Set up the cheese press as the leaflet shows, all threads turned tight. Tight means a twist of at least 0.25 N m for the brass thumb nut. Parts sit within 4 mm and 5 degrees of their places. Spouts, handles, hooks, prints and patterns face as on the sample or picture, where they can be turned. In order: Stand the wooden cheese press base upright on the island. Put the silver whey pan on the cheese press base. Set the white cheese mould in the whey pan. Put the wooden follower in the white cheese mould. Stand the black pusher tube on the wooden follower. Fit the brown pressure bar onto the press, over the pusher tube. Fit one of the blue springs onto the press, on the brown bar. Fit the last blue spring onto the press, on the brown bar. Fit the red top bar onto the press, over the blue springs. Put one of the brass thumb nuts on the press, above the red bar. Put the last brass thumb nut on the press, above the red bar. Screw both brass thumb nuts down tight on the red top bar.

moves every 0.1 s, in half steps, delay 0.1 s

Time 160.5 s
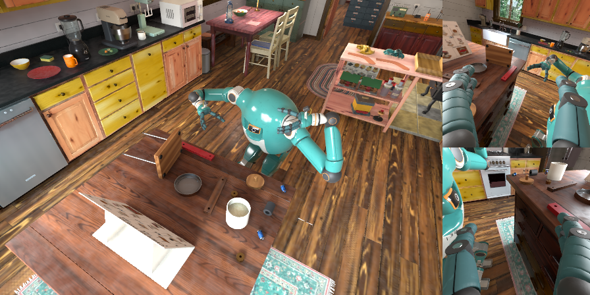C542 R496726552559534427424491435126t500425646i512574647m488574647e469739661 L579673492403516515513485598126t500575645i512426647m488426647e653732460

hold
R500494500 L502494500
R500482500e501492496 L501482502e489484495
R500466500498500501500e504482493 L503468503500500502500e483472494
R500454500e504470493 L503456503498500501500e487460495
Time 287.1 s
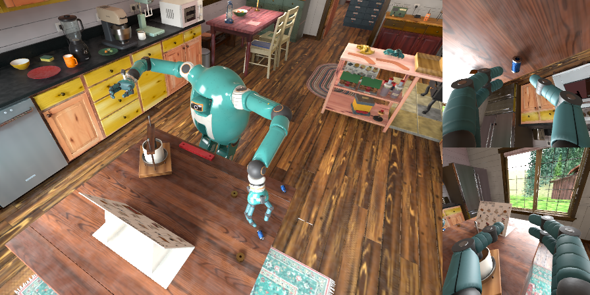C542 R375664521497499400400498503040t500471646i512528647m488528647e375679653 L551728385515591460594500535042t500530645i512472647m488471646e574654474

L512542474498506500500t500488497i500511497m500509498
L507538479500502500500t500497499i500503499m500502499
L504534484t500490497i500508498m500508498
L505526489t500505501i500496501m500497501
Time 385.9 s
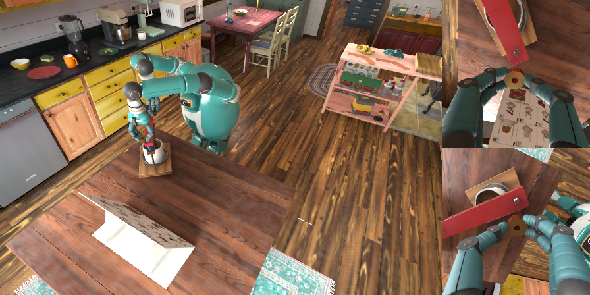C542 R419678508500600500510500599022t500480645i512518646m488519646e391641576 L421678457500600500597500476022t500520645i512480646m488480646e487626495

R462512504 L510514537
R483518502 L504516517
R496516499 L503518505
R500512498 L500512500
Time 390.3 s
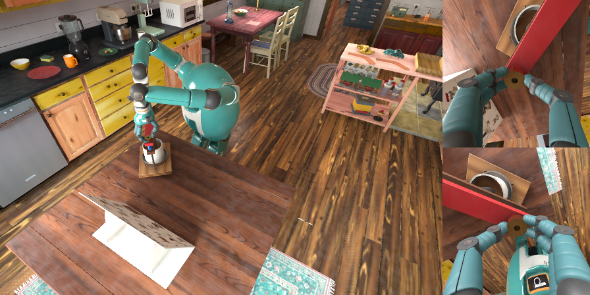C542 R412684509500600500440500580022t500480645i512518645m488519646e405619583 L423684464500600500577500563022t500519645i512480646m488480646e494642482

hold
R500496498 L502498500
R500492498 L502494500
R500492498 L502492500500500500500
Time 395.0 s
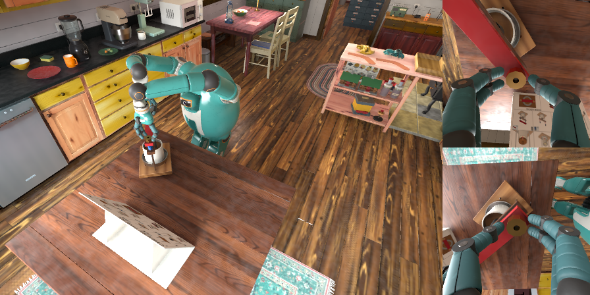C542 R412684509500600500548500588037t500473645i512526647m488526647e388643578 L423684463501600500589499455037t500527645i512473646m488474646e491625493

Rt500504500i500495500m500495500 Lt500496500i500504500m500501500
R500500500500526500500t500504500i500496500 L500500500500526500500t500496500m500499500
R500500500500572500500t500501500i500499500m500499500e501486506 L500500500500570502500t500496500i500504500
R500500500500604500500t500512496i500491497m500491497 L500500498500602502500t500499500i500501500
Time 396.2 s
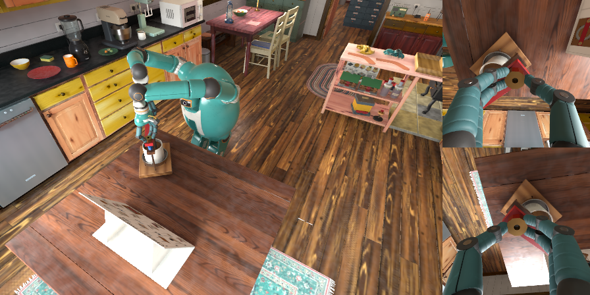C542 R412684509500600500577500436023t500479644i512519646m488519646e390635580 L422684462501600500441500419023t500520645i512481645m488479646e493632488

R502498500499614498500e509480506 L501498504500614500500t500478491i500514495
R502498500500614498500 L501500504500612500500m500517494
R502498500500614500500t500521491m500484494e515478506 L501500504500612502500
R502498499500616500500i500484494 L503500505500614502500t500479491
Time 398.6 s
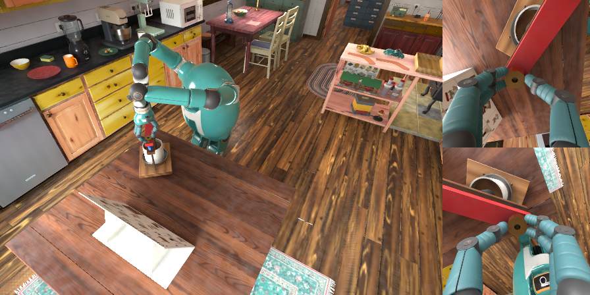C542 R413684509500600500443500582026t500478645i512521647m488521647e404619583 L423684463500600500575500566026t500522645i512479646m488477647e494641482

R500500500500430500500t500495500i500505500m500506500 L503500497500430500500t500505500i500494500m500495500
R498502500500404502500i500505499m500506499e480514499 L500500498500404500500i500494500m500497500
R498504501500396502500t500497500i500503499 L498502500502394500500t500503500
R500500502500398502500i500501500m500501500 L498498500500396500500i500499500
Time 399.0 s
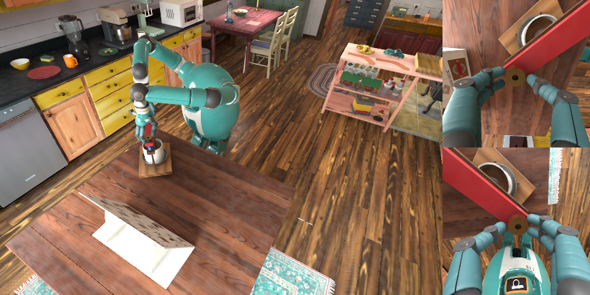C542 R413684509500600500412500548036t500473645i512526647m488526647e402621583 L423684463500600500538500592036t500527645i512474647m488473647e494640483

R500496502500398502500e482516498 L500496500500398500500
R500500502500396502500 L500500502500396500500
R501500502500396500500e484514498 L498500501502396500500
R500502502500398500500 L498502500502396500500e497488505
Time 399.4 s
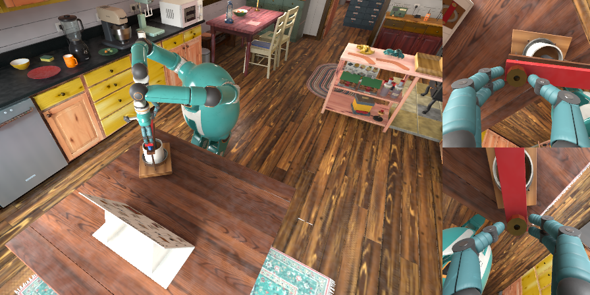C542 R413684509500600499404500472038t500472645i512528647m488528647e397625583 L423684463500600500462500592038t500528645i512472647m488473647e494638484

R498500501500396502500 L499500498500396500500
R500496500500396502500 L500496500500398500500
R500502502500396502500 L500500500500396500500
R498502500500396502500e486516497 L500500498500396500500
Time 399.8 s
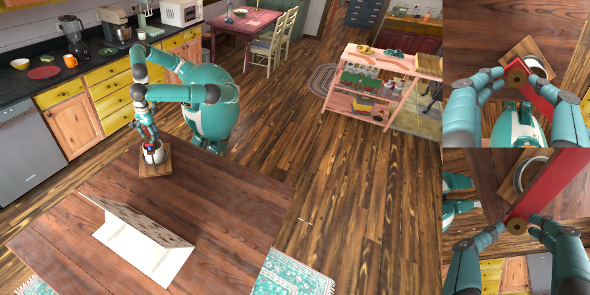C542 R413684510500600500451500413038t500472645i512528647m488528647e393629582 L423684463500600500408500539038t500528645i512472647m488473647e493636485

R498500500500398502500 L500500498502396500500e498484508
R500500500500396502500 L500500498502396500500
R500498500500396502500 L500496500500396500500
R498502500500398500500e493518494 L500502500500396498500
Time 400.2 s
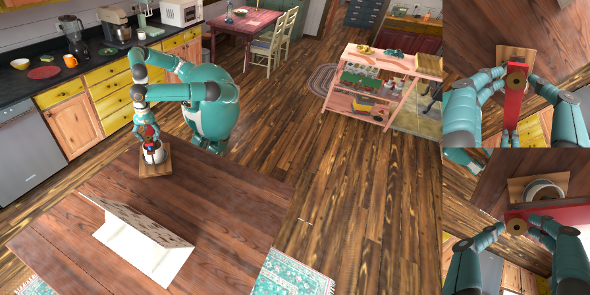C542 R412684510500600499537499407038t500472645i512528647m488528647e390634581 L423683462500600500411500454038t500528645i512472647m488473647e493633487

R498500500500396502500 L500502498500396500500
R498498500500396502500 L500498498500398500500
R500502500500396502500e494516492 L502502500502396500500
R500502498500396502500 L502500500502396500500
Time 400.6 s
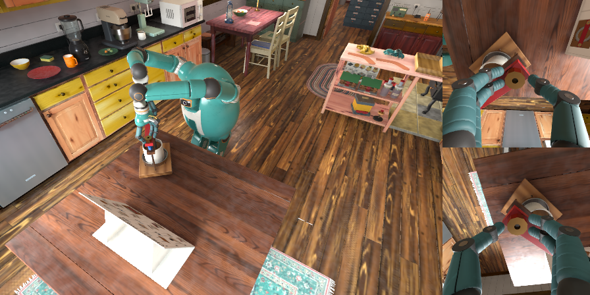C542 R412684510500600500587500451038t500472645i512528647m488528647e389637580 L423684462500600500461500408038t500528645i512472647m488473647e493631488

R500498498500398502500 L502498500500396500500
R500500498500398502500e499512494 L502498500500396498500e497482514
R500500500500396502500 L502500500500398498500
R500500500500394502500 L500500502500396500500
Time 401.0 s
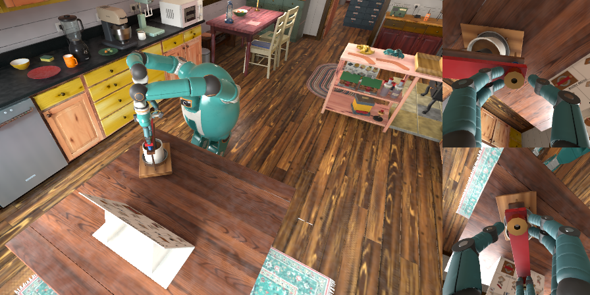C542 R412684509500600500593500536038t500472645i512528647m488528647e388641579 L423684462501600500546500411038t500528645i512472647m488473647e492628491

R500502498500396500500e499510496 L500500502500396500500
R500500498500420500500 L500500500502420500500
R502498500500462502500 L500500500500462500500
L502500500500490500500
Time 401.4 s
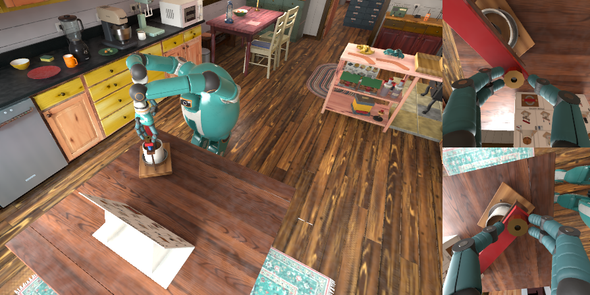C542 R412684509501600500555500583038t500472645i512528647m488528647e388642578 L423684462500600500589500454038t500528645i512472647m488473647e492626493

R500500500500500500500
hold
Rt500504500i500495500m500495500 Lt500495500i500505500m500506500
L498500501
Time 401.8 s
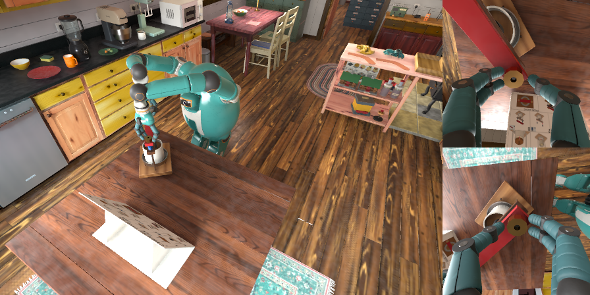C542 R412684509500600500552500586038t500472645i512528647m488528647e388642578 L423684463500600500591500458038t500528645i512472647m488473647e492626493

R500498498t500504500i500495500m500495500 Li500505500
Rt500504500i500495500m500495500 Lt500496500i500505500m500500499
R500500500500526500500t500504500i500495500m500498500 L500500500500526500500t500498500i500502500m500502499
R500500500500572500500t500502499i500497499m500497499 L500500500500572500500t500493498i500505498m500508498
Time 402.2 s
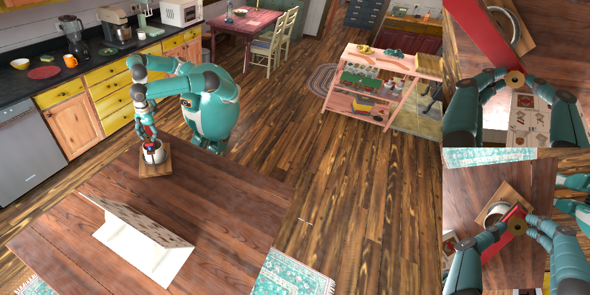C542 R412684509500600500552500586029t500477645i512522647m488523647e388642578 L423684463500600500591500458028t500523645i512478647m488477647e492626493

R500500500500604498500t500512495i500490496m500489496e501486506 L500500500500604500500t500485494i500511496m500514496
R500500500500612498500t500522490i500482493m500481493 L500500498500614500500t500480492i500515495m500517495e504512491
R500498500500614498500t500524489i500480492m500480492 L500498500500614502500t500481492i500513496
R500498500500616500500t500525489i500479492m500480493 L500498500500614502500t500480491i500514495m500518494
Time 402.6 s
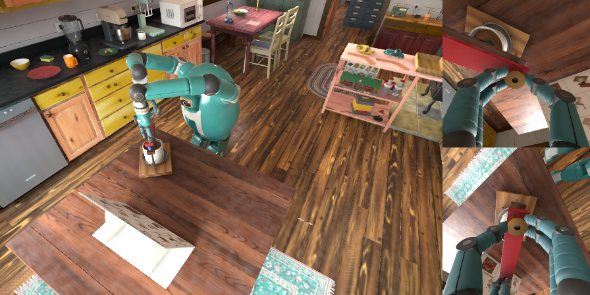C542 R412684509500600500594500535024t500480644i512520646m488520646e388640579 L423684463501600500545500410024t500521645i512480646m488479646e492628490

R502498500500616500500e506482508 L500498500498616500500t500478490i500515494m500519493
R502498500500614498500t500524489 L500498500498614500500t500477490
R502498500500616498500i500480492m500481493e508480508 L500498502500616500500t500476489i500516494
R502498500500616498500t500523490i500481493m500482493 L500498502500616500500t500477490m500519493
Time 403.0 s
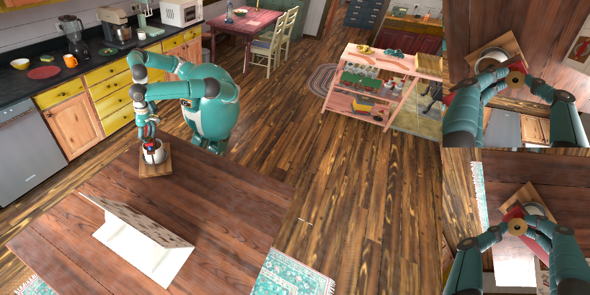C542 R412684509500600500587500451023t500480644i512520646m488520646e389637580 L422684462500600500461500408023t500521645i512481646m488480646e493631488

R502498500500616498500e509478506 L500498502500616500500
R502498499500616498500 L501498502500616502500t500478490i500515495e503506495
R502498499500616500500t500522491i500482494m500483494 L501498502500616502500
R502498499498614500500 L501498502498614500500
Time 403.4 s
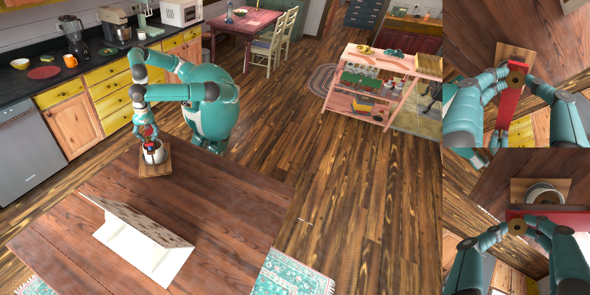C542 R412684510500600501519500402023t500480644i512519646m488519646e391632581 L422684463500600500404500471023t500521645i512481646m488480646e493634486

R502498499499614498500t500522491i500483493m500484494e513478505 L501498502498614500500t500478491i500514495m500517494
R502498499500614498500t500521491 L503498503500614500500
R502498499500616498500i500484494m500485495 L503498503500616500500
R502498499500616498500t500520492e518480504 L503498503500616500500
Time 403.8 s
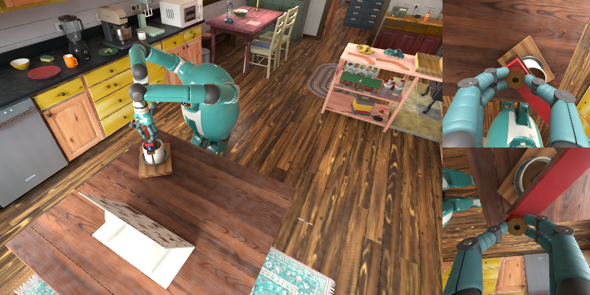C542 R413684510500600500438500422023t500479644i512519646m488519646e394628582 L422684463501600500416501554023t500521645i512481646m488480646e493637485

R500498498500614498500 L503498503500614500500t500479491i500513495
R503498497500614500500 L506498501500614500500e505504497
R503498497500616500500e524480502 L506498501500616500500
R501498496500616498500 L506498501500616500500t500480492i500513496m500516495
